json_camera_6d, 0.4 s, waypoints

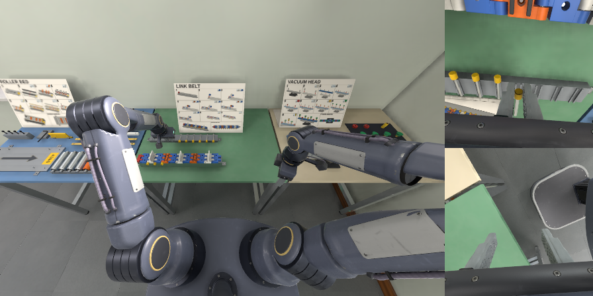R 233 110 603, 0 60 80, -37 74 -56, 67. L -306 -51 870, 0 29 96, -100 0 0, 12. Base. Head 0 53. Camera 740, 0 -60 -80
{"right": {"position": [0.233, 0.110, 0.603], "rotation": [0.930, 0.291, -0.226, -0.369, 0.742, -0.560], "gripper": 0.067}, "left": {"position": [-0.306, -0.051, 0.870], "rotation": [-0.002, 0.957, -0.290, -1.000, -0.002, 0.001], "gripper": 0.012}, "base": [0.000, 0.000, 0.000], "head": [0.000, 0.925]}

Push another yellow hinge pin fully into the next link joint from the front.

{"right": {"position": [0.233, 0.111, 0.603], "rotation": [0.930, 0.291, -0.226, -0.369, 0.742, -0.560], "gripper": 0.067}, "left": {"position": [-0.296, 0.010, 0.790], "rotation": [0.007, 0.954, -0.298, -1.000, 0.006, -0.005], "gripper": 0.000}, "base": [0.000, 0.000, 0.000], "head": [0.003, 0.923]}
